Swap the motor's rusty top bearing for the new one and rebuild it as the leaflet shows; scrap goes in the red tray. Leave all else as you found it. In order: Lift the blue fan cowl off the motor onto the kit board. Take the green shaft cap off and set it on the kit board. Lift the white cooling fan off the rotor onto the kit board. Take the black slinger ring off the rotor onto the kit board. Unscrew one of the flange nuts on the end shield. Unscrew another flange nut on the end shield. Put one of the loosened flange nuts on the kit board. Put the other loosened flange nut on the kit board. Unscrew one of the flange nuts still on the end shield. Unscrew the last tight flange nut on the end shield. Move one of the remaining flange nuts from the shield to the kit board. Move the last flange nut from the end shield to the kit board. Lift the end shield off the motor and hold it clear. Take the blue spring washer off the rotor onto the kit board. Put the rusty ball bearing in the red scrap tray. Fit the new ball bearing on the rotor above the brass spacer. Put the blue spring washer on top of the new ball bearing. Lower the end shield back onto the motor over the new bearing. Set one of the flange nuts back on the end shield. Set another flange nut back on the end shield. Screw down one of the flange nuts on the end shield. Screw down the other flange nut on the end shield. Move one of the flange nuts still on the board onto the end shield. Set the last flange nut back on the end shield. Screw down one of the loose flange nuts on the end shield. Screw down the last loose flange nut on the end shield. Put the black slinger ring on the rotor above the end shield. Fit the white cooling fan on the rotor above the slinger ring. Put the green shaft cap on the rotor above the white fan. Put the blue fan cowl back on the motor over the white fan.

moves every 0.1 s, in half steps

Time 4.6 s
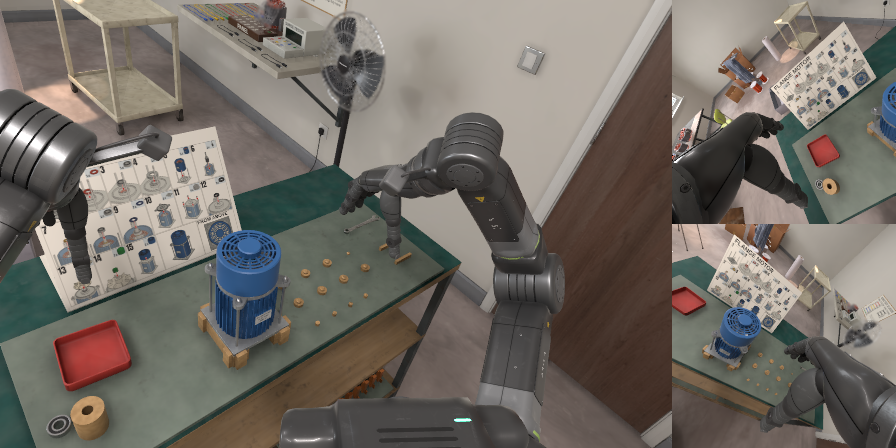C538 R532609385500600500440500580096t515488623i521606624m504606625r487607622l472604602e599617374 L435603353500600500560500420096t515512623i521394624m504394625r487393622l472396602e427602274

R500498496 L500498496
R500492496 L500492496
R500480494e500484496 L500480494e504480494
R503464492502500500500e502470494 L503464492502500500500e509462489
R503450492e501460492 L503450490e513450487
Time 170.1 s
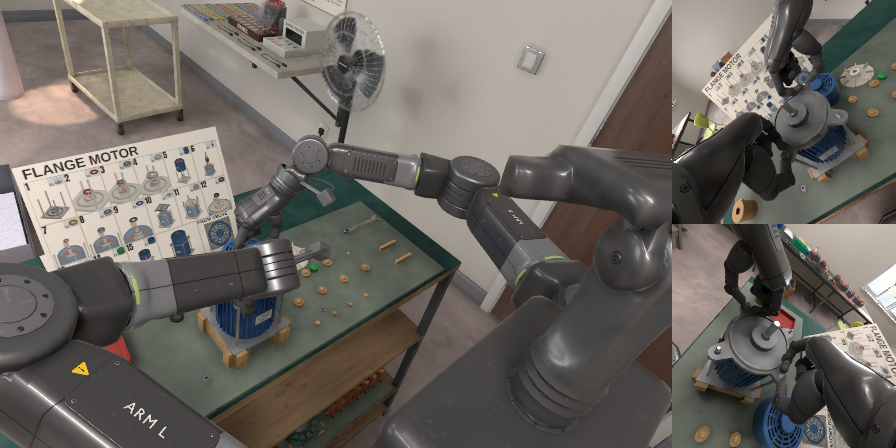C538 R486656416499600499410499456006t518531606i523560608m506544563r490542557l478541551e582608424 L483656381498600502552503415007t517469607i518441609m507455563r490457556l478459551e446584304

R500498498500584500500i499505501 L500498498502584500500t501500499i500497499m500501504r500501502l500501502
R502498498500578500500i498501500m500500505r500499504l501498502e522446500 L502498500502580500500t501498499m500501505l500501503e479510440
R504496500500572498500i497500500m500500506r500499504l501499505 L502498502500572500500i500497500l501501502e491496459
R506496500500566498500i497499499m500500506 L502498502500566498500t500499500r500500502l500500502
R504496498500564498500i498499500m500500506r500500502l500500503e486486495 L504498502500564498500i499497501
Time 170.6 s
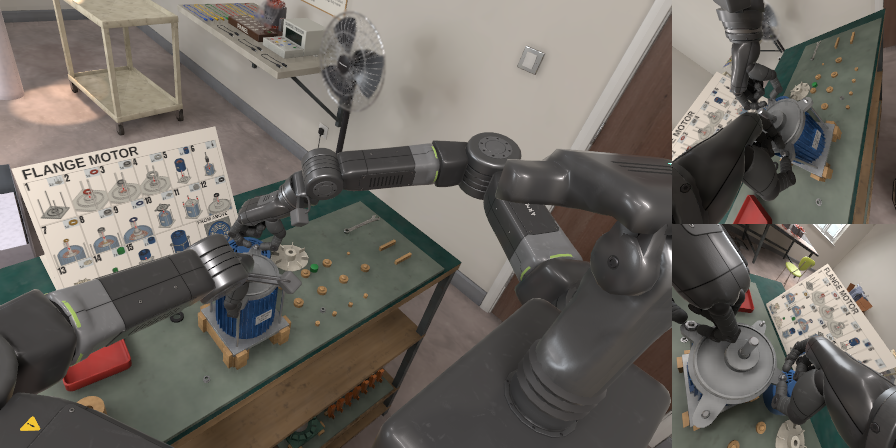C538 R486656416501600500402501518006t518532606i519562608m506544570r490540562l479539556e587595424 L483656381500600503490503401006t517468606i518439607m507456567r490458559l478460554e442585291

R502498498498564498500t499500500i498499500r500500502l500500502e486522501 L502498502502564500500i499497501r500501502l500500501
R502500500498566498500r500500502l500500502e476532500 L502498504502564500500e486546495
R502498500500566498500m500500501r500500502 L502498504500564500500e482584503
R504500498500564498500r500500502l500500502 L504502498498564500500i500501500m500501502r500500502l500500501e483600507
R502494496498574498500r500500502 L504500496500576502500r500500502e496604530
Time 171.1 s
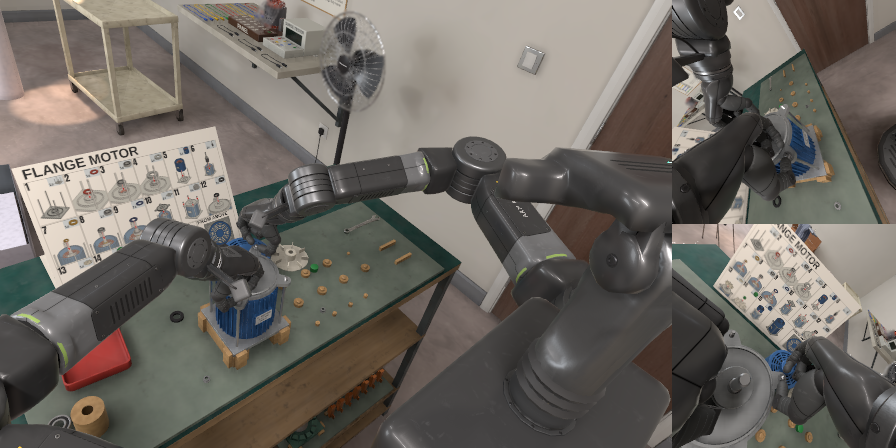C538 R487656416502600498428502569006t517532606i518562608m506544574r490540565l478539559e581598423 L483656382502600503438503422007t517468606i518437608m507456568r490459561l478460555e439599290

R504498496498592498500 L504500496498594502500m500500502
R504500496498608498500e416490465 L506500496498610504500i500501500m500500503r500500502l501501502
R504496498498616498500e405486454 L506496500498618504500m500500503r500500502l501501503
R504498496500600498500 L508498501498600504500m499500503e539516589
R504498494502556498500 L506498498500556502500m499500502r500500502
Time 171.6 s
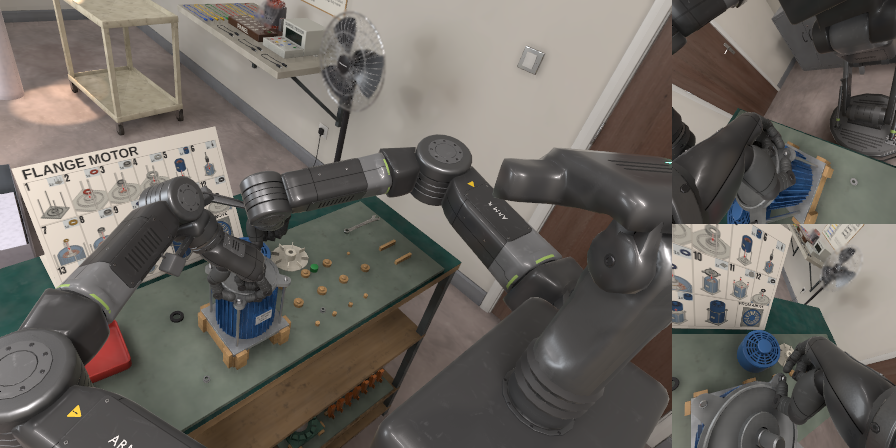C538 R487656416499600496507504600006t517532606i518562608m506544574r490540566l478539560e562595415 L484656382501600500400501498006t517468606i518438608m506457572r490459564l479461558e444611309

Lm500500502l500500501
hold
Lr500501501
R502500500t500502500i500497500 Lt500498500i500502500
Rt500505500i501495500 Lt500495500i500505500
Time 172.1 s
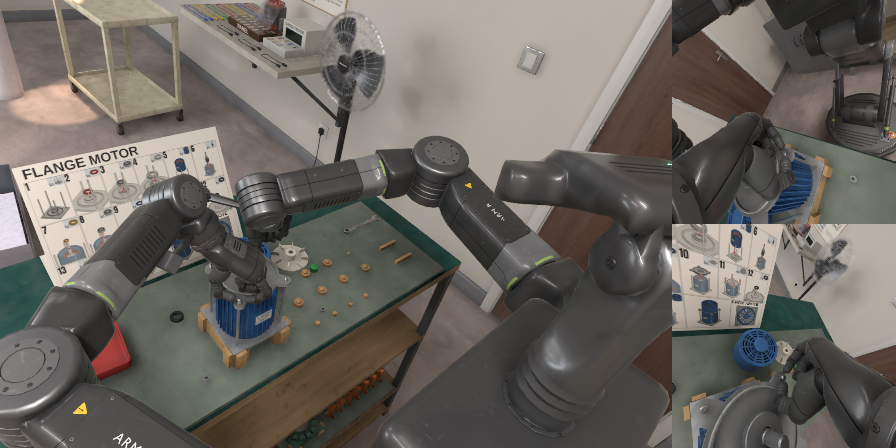C538 R487656416500600497510503599004t517533606i518561608m506544574r490540566l478539560e560596414 L484656381501600500400500501005t517467606i518439608m507457574r490460566l479461559e445612310

Ri501495500
Ri501495500 Li501505500
Rt500497500 Lt501503500i501505500
Rt501501498i501496497r500500499l501500499 Lt501499498i501504498
Rt501506496i501492495m500500497r500500497l501500497 Lt501494496i501507495m500500497r500500497l500500498
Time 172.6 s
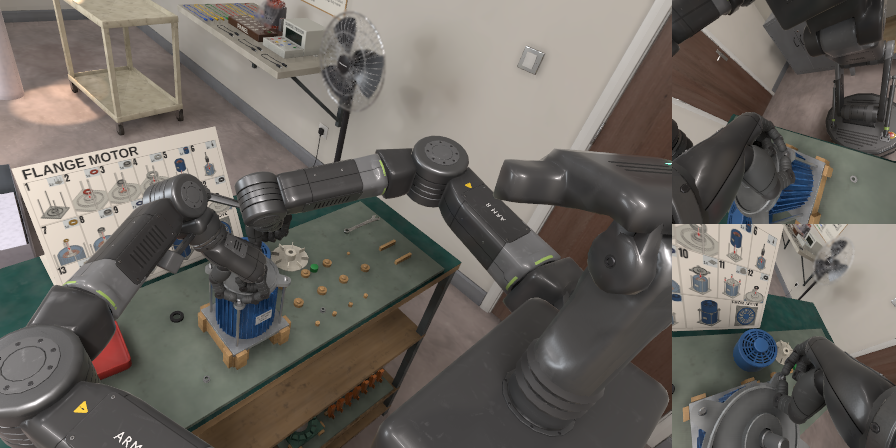C538 R487656416500600497510503599001t518534606i519557608m506544574r490540565l479539559e560596414 L484656381500600500400500501001t518466606i519444608m507457574r490460566l479461559e445612310

Rt501510495i502490493 Lt501491495i501507494l501500497
R502498498500494500500m500500497r500500497 L500498498500494500500t500493497i501506496m500500497r500500497
R500498500498456500500t501510495i502488493m500500497r500500497l501500497 L500498500500456500500m500500497r500500497l501499498
R498498502498410502500m500500497e565494535 L498498500500410498500m500500497r500500497l501500498e468496427
R498498500500388502500m500500497r500500497 L498498498502388496500t501493496i501506496m500500497r500500497l500500498
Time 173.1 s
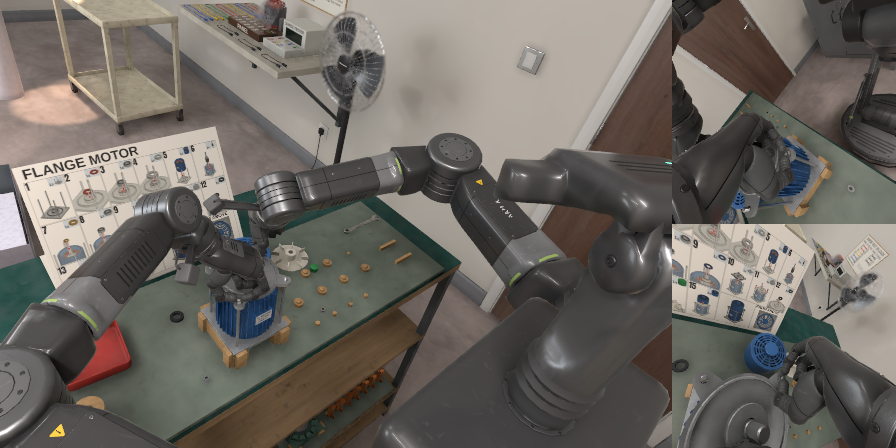C538 R487656416501600496469504595000t517535606i521557609m506544569r490540561l480539555e567595417 L483656382501600500408501461000t516465606i519444607m507457569r490460561l479460555e442611303

R498498498502388502500m500500497r500500497l500500498 L498498498502388496500t502492496i502507496m500500497r500500497l500500498e473450416
R498498498502402502500e570512528 L500498496502402498500t503491495i502508496m500500497l500500498e489408439
R500498498502418504500m500500497r500501498l500501498 L502498496502418498500i501507496m500500497r500499498l500499498e501402464
R500498496502428504500e539500511 L502498496502428500500t503489495i501509496m500500497l500499498
R500500496502430504500 L502500496502430500500m500499498r499499498
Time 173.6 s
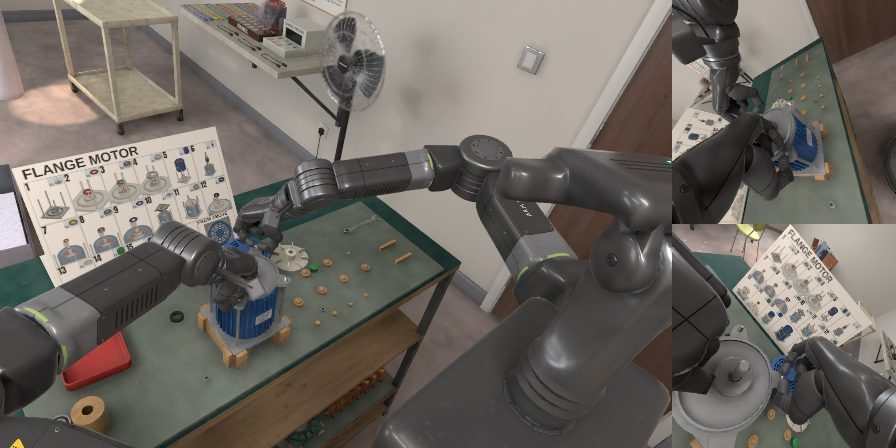C538 R486656417501600499411502545000t517535606i520557609m506544565r491541558l479540552e584597424 L482656381501600502463502407000t517465606i520445607m507457564r491459558l479459552e439593289

R500500496500432502500m500501498r499501499l500501499 L504500496500432500500r499499499l500499499e513450507
R500500496500434502500 L506500494500432500500
R500498496500434502500 L506500496500434502500
R502500496500430504500r500501499l500501499e502528502 L506500496500430502500i499509495m500499499r500499499
R502500496500426502500 L506500496500426502500
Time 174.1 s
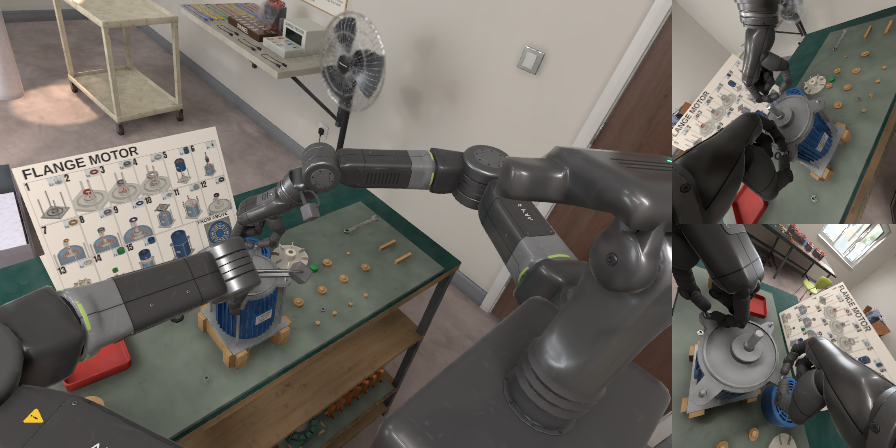C538 R486656416499600500401499486000t517535605i520557609m506545563r490542556l478542551e588602425 L482655381500600503523503403000t516465606i519445607m507455563r490458556l478459551e442586293

R502500496500422502500 L506500498500422502500e525486562
R502500494498416502500e452540492 L506502498498418500500
R502500494498406502500 L506502498498406500500
R502500494500398500500 L506502498498396500500e551492596
R502500494500394500500t503510496r500501499 L506502498498394500500
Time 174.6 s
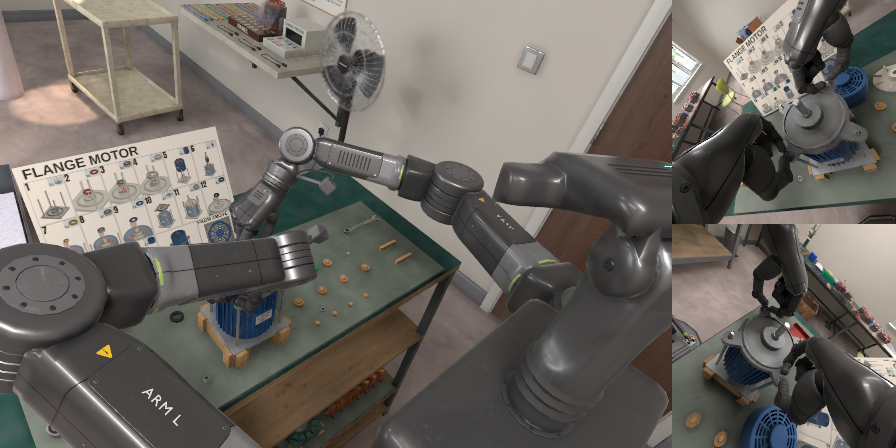C538 R485656416499600498441498419000t517535605i520556609m506545563r490542556l478542551e575611422 L482655380499600501586501449000t516465606i519445607m507455562r490458556l478459551e450583310

R502500494500392500500 L506502500498394500500
R504500494500416500500 L506502500498418500500e541510561
R504500496500458498500 L504500502498458500500
L504500502498486500500
R504500498
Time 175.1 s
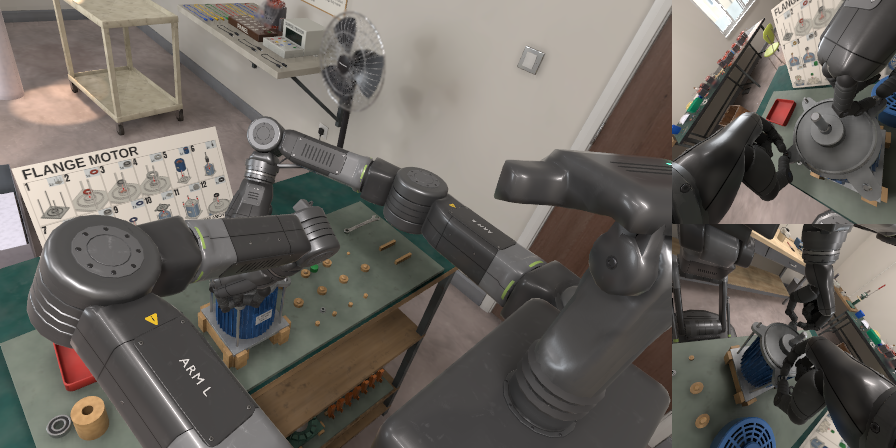C538 R485655415499600497485497401000t517535606i521555608m506545563r490543555l478542551e555610412 L483655379500600500600500494000t515465606i519445607m507455562r490458556l478459551e458584322

Lt506489494r500499499
Rt502508497i500492495 L504502502498502500500t504491496i501507497r500499500
R504500498502508498500t501503499i500497499 L502502502500508500500t501497499i500502499
R504500500502520498500t500499500i500501500 L502502504500522500500t499500500i500499500r500501500
R504502502502552498500e569504540 L502502504500554502500t499502500
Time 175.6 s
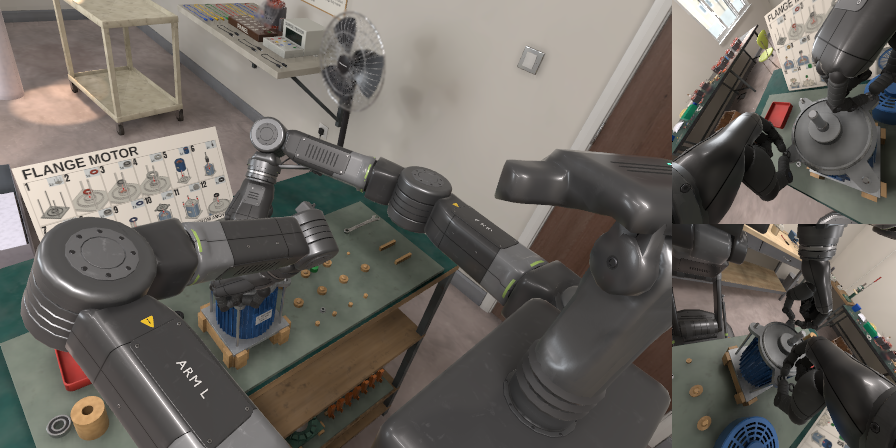C538 R485655415500600498475498403001t517534606i520555608m506545563r490543555l478542551e557611413 L483656380500600501599500483000t515465606i519444608m507455562r490458556l478459551e457584321

R504502504500586498500t500497500i500503500 L500502504498586504500t500503501i500498500
R506500504500604500500t500497501i500503500e618496555 L500500502500602504500t501504501i500497500e452500426
R504498502502608500500t500496500i500503500 L500498500500604502500t500504501
R504498500502604500500t500499500i500503501e586456527 L498496498502602500500t500503500e455506410
R502498500500592500500t500501500 L498496498502592500500t501500500i499497500m500501504r500501502l500500502
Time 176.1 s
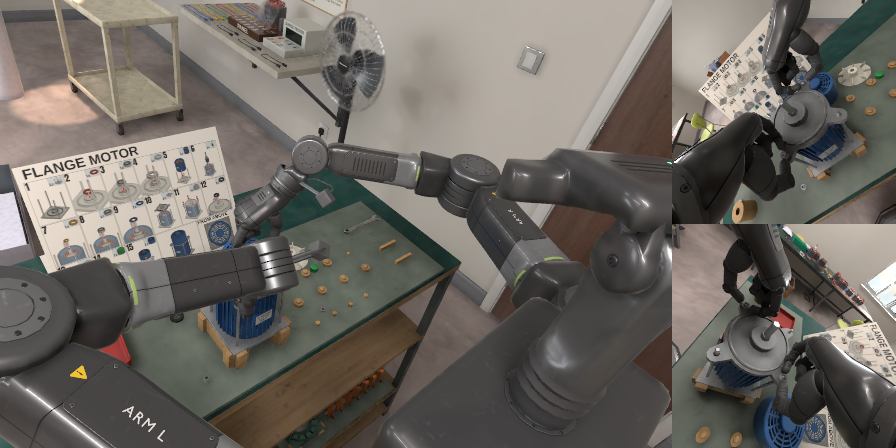C538 R486656416500600499410500457007t517530606i520559608m506545563r490543555l478542551e582607424 L483656381499600501551502414008t515470606i519441608m507455563r490458556l478459551e446584304

R502496500500584500500i500503500m500499503r500498502l500499502 L498496500502584500500t501498500m500502507r500501506l500501503
R502496500500578500500i499502500m500499507r500499503l500499503 L500498502500578500500t502498500m500501508r500501505e482504448
R504496500500572500500i498501500m500498507r500498507l501498506 L502498502500574500500m500500506l501502505
R504498498500568498500i498500500m500500506l500499504 L502498502500568500500t501499500m499500504r500500502e494494473
R504498498500568498500t501500500m500500505r500499503e486486495 L502498502500568498500r500500502l501501504
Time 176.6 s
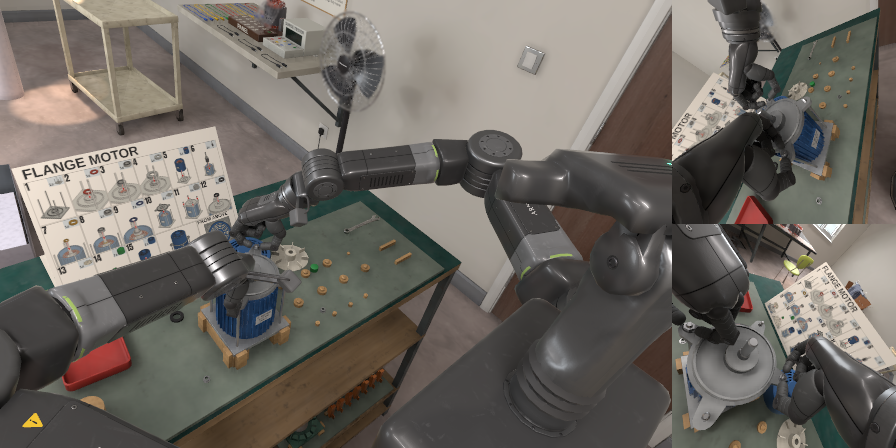C538 R486656416500600499401500515005t517532606i519562608m506543570r490541562l479540556e587594424 L483656381499600501493501400006t517468607i518439607m507456572r490460562l479461557e442585291

R502498500500568498500r500500502l500500502e482512499 L502498502502568498500i500498501m500500501r500500502l500500502e489526487
R504498500500568498500r500500502 L502498502502566500500r500500502e482568497
R502498498500566498500 L502500500500566500500i500500501e482590505
R502496496500568500500r500500502l500500501e477488492 L502500498498568500500e489598515
R502498496498584500500r500500502l500500501 L504500498498584502500e501602540
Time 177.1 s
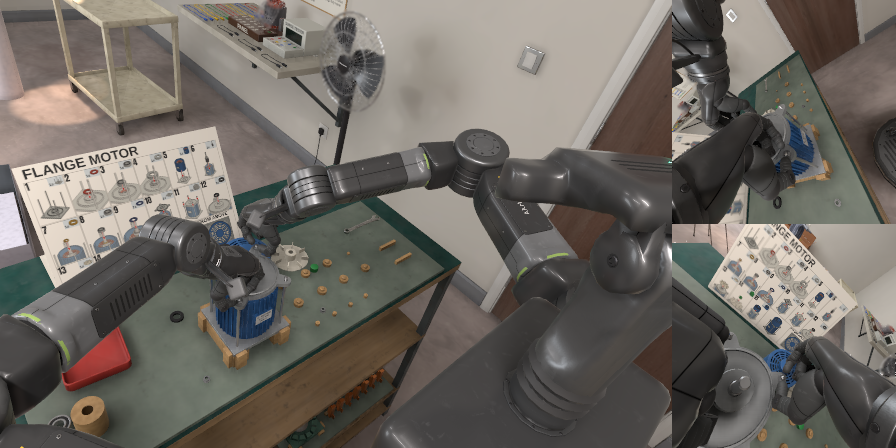C538 R487656416500600498432501573005t518532606i518561608m506543574r490540565l478540558e580593422 L483656381501600501434501425005t517468607i518438608m507456573r490460564l479461559e439600291

R504500498498600498500 L506500498500600502500
R504498498500612498500m500500501e405494458 L506500498500614502500
R504496496500616498500l501499501 L506496498500616502500m500500501r500500501
R504496494500584498500 L506496498498584502500
R504500494500538498500 L506498498498540502500r500500501l500500501
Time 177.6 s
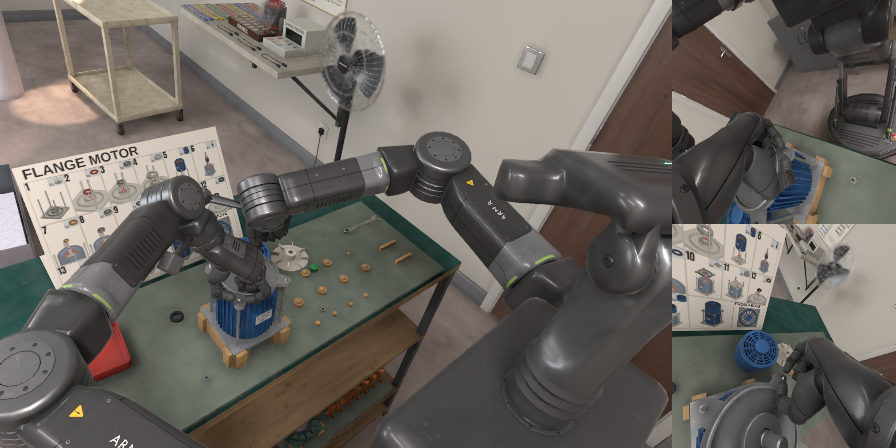C538 R487656416500600498509502600005t518532606i518561608m506543574r490540566l479539560e561594414 L484656381501600500400501500005t517468607i518438608m507457573r490460565l479461559e445612309

hold
hold
Lm500500501
Rt500505500i500495500 L500498500t500496500i500505500
Lt500495500
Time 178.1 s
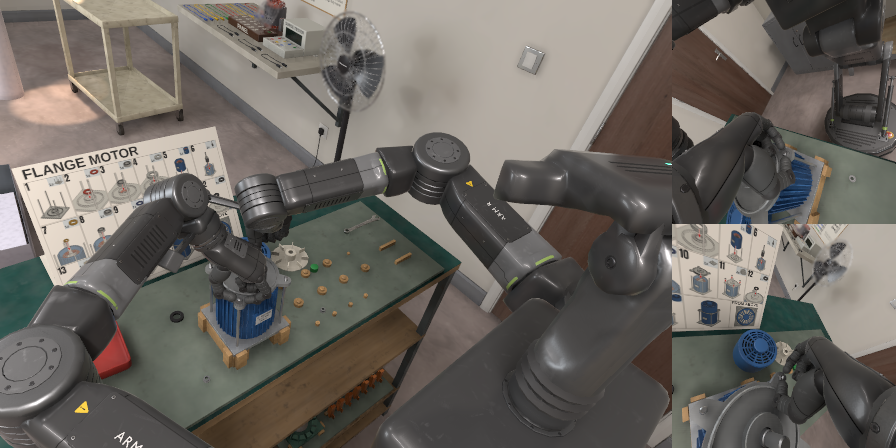C538 R487656416500600498509502600002t518534606i518559608m506543574r490540566l479539560e560594413 L484656381500600500400500501002t517466607i518441609m507457574r490460566l478461560e445612311

Ri501494500 Li501506500
Rt500498500i501494500 Lt500502499i501506499
Rt500501498i501496497m500500499 Lt501499498i501504497m500500499l501500499
Rt500502498m500500497r500500498l500501498 Lt501494496i501507495m500500497r500500497l501500497
Rr500500497l500500498 Lt501490495i502510493
